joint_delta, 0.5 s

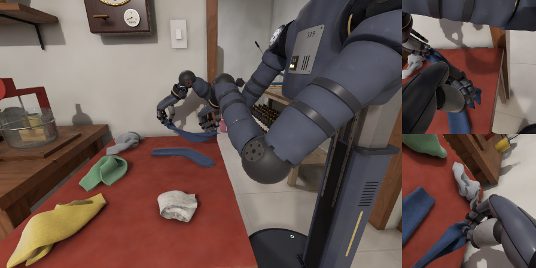R joints 23 23 -15 108 7 -91 11, 561 -280 916, 0 -25 -97, 100 1 0, 0, tips 16 44 122, 21 58 124, 4 56 124, -12 53 121, -27 56 109. L joints 40 4 -68 109 33 -77 35, 348 -175 916, -19 -15 -97, -62 79 0, 0, tips 15 -46 122, 21 -55 124, 4 -56 124, -12 -52 121, -27 -54 109. Torso joints 734. Base. Camera 417 548 1161, -1 -94 -35, -100 2 -3

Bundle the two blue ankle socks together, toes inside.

R500472492470490529520500t501506498i500494498m500499499r500500500l500500500 L494533492511485511484501t501494498i499504498m500502499r500500500l500500500
